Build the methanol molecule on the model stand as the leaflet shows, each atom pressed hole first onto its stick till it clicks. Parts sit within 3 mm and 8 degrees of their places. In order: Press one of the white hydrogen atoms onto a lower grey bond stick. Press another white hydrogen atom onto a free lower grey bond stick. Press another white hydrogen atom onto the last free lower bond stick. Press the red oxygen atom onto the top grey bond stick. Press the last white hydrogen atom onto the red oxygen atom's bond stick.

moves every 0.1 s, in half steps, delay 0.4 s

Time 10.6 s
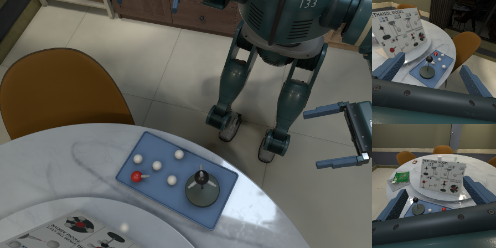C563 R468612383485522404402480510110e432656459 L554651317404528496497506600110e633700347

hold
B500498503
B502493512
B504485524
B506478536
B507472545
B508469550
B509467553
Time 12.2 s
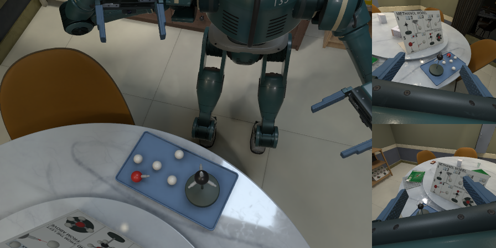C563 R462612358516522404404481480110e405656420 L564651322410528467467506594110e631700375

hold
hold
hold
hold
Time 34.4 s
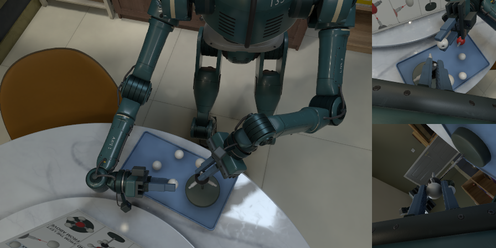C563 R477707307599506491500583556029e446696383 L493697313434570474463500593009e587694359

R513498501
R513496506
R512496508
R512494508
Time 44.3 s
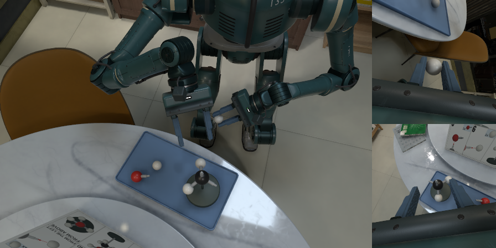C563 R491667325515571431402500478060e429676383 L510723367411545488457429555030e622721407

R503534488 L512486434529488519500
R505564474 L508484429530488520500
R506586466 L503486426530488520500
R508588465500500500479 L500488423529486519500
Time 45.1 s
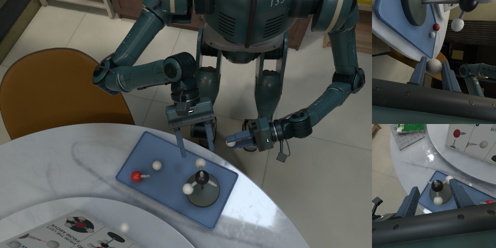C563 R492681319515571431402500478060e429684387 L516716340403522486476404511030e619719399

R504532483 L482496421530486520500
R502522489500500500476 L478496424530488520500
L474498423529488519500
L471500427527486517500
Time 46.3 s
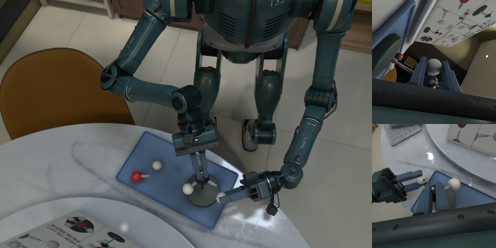C563 R494696311515571431402500479009e431689389 L506714300405499470514410458030e594717382

L504484524
L503484521
L501488517
L497492512
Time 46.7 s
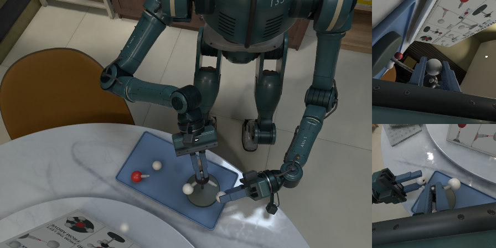C563 R494696311515571431402500479009e431689389 L507713302405499469514410458030e596718384

L493494507
L488494507
L487494506
L486496507
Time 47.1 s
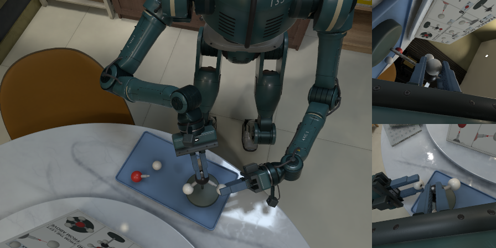C563 R494696311515571431402500479009e431689389 L507710305405499469514410458030e598719385

L490498505
hold
hold
R506502499 L492498505
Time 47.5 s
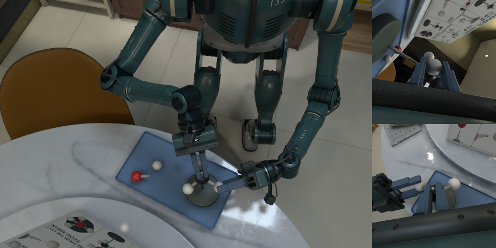C563 R494696311515571431402500479009e431689389 L504709307405499469515410458030e597719385

R508502495 L488496507
R510504495 L483496508
R513504494 L478494512
hold
L478494512
L478494512
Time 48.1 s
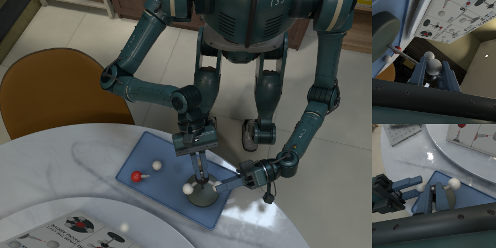C563 R494696311515571431402500479009e431689388 L504709307405499468515410458030e598719385

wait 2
R509504497 L485496509
R506502499 L491498506e487502501
R504502500 L499502502
R502500501 L506504499
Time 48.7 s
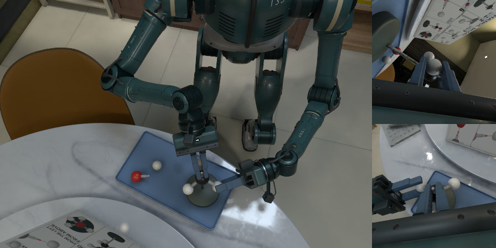C563 R494696311514571431402500480009e432689388 L504709307406500467515410459030e598719385

hold
R500500500500498500500
hold
hold
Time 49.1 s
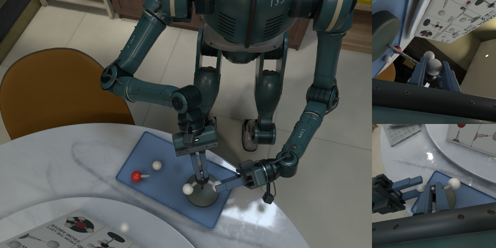C563 R494696311515571431402500479009e431689388 L504709307405499470514410459030e597719386

R502500501500500500521 L507504497500500500519
hold
R500500500
hold
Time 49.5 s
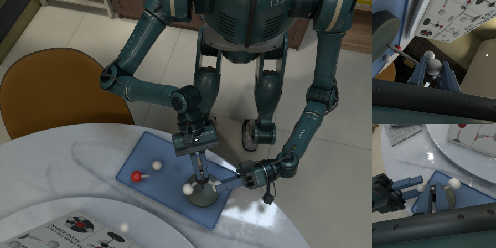C563 R494696311515571431402500478009e431689389 L504709307405499470514410459030e597719386

R499498502 L503500502
R496486514 L520500506
R494472527500502500526 L537500512498500499512
R493468533500514500500 L536496511489506495500
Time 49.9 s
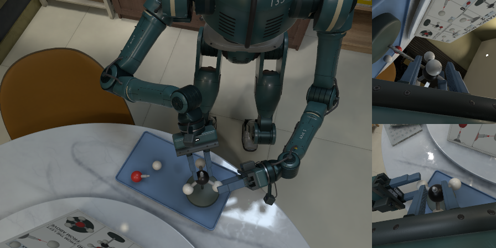C563 R494696311515571431402500478030e431689389 L505709306405499470514410459049e597719386

R491476532503526499500 L523492508478512490500
R484486528504534498500 L517484506470514488500
R474492526503536499500e502490489 L515480507468514487500
R462498525503536499500e488478497 L515474507469516485500
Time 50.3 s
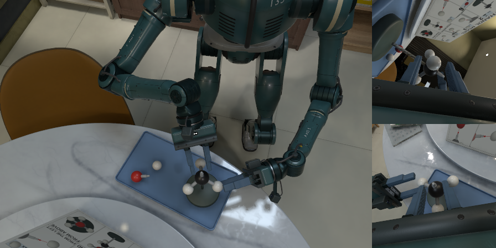C563 R493691316513571430402500482042e430688389 L510709309404499471512409461057e602719388

R451504521503536499500e476472504 L513468506469516485500
R443512518504536498500e470468509 L510464507467516485500
R440516516504536498500e465462513 L507460507467516485500
R436522514503536499500e466462516 L506458506468516487500
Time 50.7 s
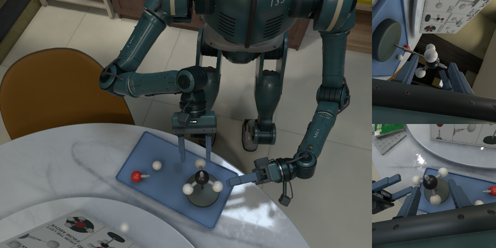C563 R488689322496572431400501508056e430685387 L514705310402504481500402482061e605716383

R433526511504536500500e466464519 L506454506468516487500
R431532508506538499500e469466518 L506452506468516487500
R432534506504538498500e475468517 L504448505468514487500
R435540505503536499500e477470516 L502448504469514485500
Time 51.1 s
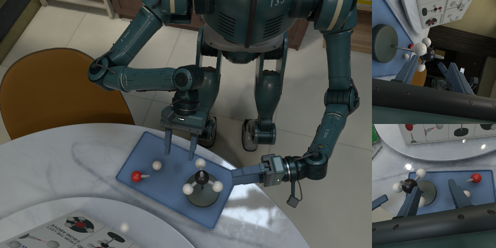C563 R475692325479574436406502534056e423678390 L516696311401511491488401507061e608711377

R436542504503536499500e484482514 L500448504468516484500
R441544500504536498500e492496509 L500448504467516485500
R446548498504536498500e495496504 L500448504468516487500
R452550497503536499500e501502498 L498446503468516487500
